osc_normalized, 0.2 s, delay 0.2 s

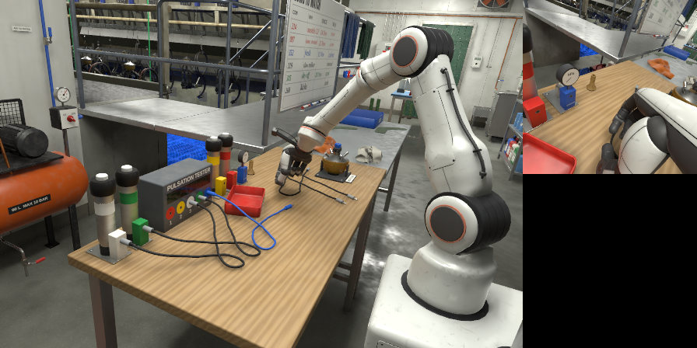R 626 -390 52, 30 10 -95, 36 -93 1, 10, tips 24 44 154, 25 89 156, 9 62 106, -14 57 94, -30 55 85. Base. Camera 171 739 531, 39 -85 -35, -89 -44 8

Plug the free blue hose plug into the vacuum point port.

[-0.020, 0.038, 0.023, 0.023, 0.030, -0.097, 0.86, 0.000, 0.000, 0.000, 0.000, 0.000, 0.000, 0.000, 0.000, 0.000, 0.000, 0.000, 0.000, 0.000, 0.000, 0.000, 0.000, 0.000, 0.000]
